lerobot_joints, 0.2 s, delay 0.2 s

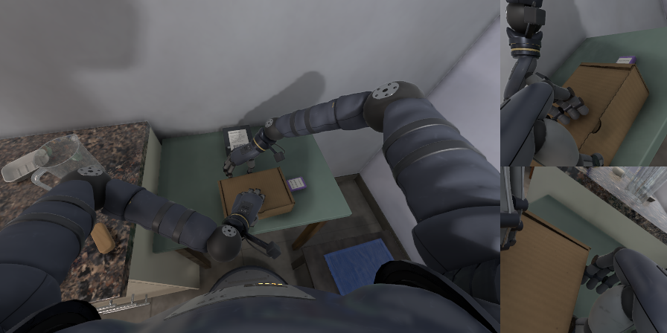R joints 85 17 -130 70 -10 40 83, 495 -7 58, -15 15 -98, -12 98 17, 43, tips 15 18 124, 21 75 125, 4 77 125, -12 77 122, -28 79 109. L joints 60 19 -116 125 -6 -83 100, 341 -52 83, 19 -17 -97, -88 41 -25, 55, tips 15 -12 125, 21 -81 125, 4 -83 125, -13 -82 121, -27 -84 109. Torso joints 771. Base. Head -6 56. Camera 121 -8 670, 56 -6 -83, -11 -99 0
{"right_j1.pos": 84.8, "right_j2.pos": 17.1, "right_j3.pos": -130.3, "right_j4.pos": 70.2, "right_j5.pos": -10.2, "right_j6.pos": 40.1, "right_j7.pos": 83.4, "right_grip.pos": 45, "right_thumb_x.pos": 15.3, "right_thumb_y.pos": 17.8, "right_thumb_z.pos": 124.4, "right_index_x.pos": 21.3, "right_index_y.pos": 75.2, "right_index_z.pos": 125.1, "right_middle_x.pos": 4.4, "right_middle_y.pos": 76.6, "right_middle_z.pos": 125.0, "right_ring_x.pos": -12.5, "right_ring_y.pos": 77.1, "right_ring_z.pos": 122.0, "right_little_x.pos": -27.6, "right_little_y.pos": 78.9, "right_little_z.pos": 109.4, "left_j1.pos": 60.3, "left_j2.pos": 18.8, "left_j3.pos": -115.6, "left_j4.pos": 125.3, "left_j5.pos": -5.7, "left_j6.pos": -82.7, "left_j7.pos": 100.2, "left_grip.pos": 57, "left_thumb_x.pos": 14.5, "left_thumb_y.pos": -12.3, "left_thumb_z.pos": 124.6, "left_index_x.pos": 20.8, "left_index_y.pos": -80.9, "left_index_z.pos": 125.2, "left_middle_x.pos": 4.0, "left_middle_y.pos": -83.3, "left_middle_z.pos": 125.1, "left_ring_x.pos": -12.7, "left_ring_y.pos": -82.5, "left_ring_z.pos": 121.2, "left_little_x.pos": -27.2, "left_little_y.pos": -84.2, "left_little_z.pos": 109.4, "t1.pos": 770.8, "forward.pos": 0.0, "left.pos": 0.0, "turn_left.pos": 0.0, "pan.pos": -6.1, "tilt.pos": 56.0}

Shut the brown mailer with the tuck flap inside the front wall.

{"right_j1.pos": 86.9, "right_j2.pos": 17.2, "right_j3.pos": -130.3, "right_j4.pos": 70.7, "right_j5.pos": -10.0, "right_j6.pos": 40.9, "right_j7.pos": 85.1, "right_grip.pos": 40, "right_thumb_x.pos": 15.3, "right_thumb_y.pos": 21.8, "right_thumb_z.pos": 124.4, "right_index_x.pos": 21.3, "right_index_y.pos": 71.8, "right_index_z.pos": 125.2, "right_middle_x.pos": 4.4, "right_middle_y.pos": 72.6, "right_middle_z.pos": 125.0, "right_ring_x.pos": -12.5, "right_ring_y.pos": 72.1, "right_ring_z.pos": 122.0, "right_little_x.pos": -27.6, "right_little_y.pos": 75.9, "right_little_z.pos": 109.4, "left_j1.pos": 61.8, "left_j2.pos": 20.1, "left_j3.pos": -114.1, "left_j4.pos": 127.6, "left_j5.pos": -4.1, "left_j6.pos": -81.7, "left_j7.pos": 99.2, "left_grip.pos": 62, "left_thumb_x.pos": 14.5, "left_thumb_y.pos": -7.3, "left_thumb_z.pos": 124.6, "left_index_x.pos": 20.8, "left_index_y.pos": -85.9, "left_index_z.pos": 125.2, "left_middle_x.pos": 4.0, "left_middle_y.pos": -83.0, "left_middle_z.pos": 126.2, "left_ring_x.pos": -12.7, "left_ring_y.pos": -86.5, "left_ring_z.pos": 121.3, "left_little_x.pos": -27.2, "left_little_y.pos": -88.2, "left_little_z.pos": 109.4, "t1.pos": 770.8, "forward.pos": 0.0, "left.pos": 0.0, "turn_left.pos": 0.0, "pan.pos": -6.2, "tilt.pos": 56.0}
